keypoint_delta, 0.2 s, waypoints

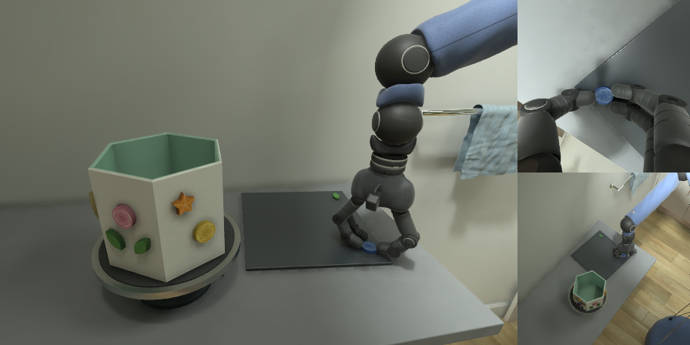R 238 393 501, 0 100 1, -80 0 60, 21, tips 0 -24 159, 15 20 160, -15 20 160. Camera 408, 1 42 91, 100 -2 0

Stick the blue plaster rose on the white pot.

R501493500487500509510500491t500505498i500495498m500495498
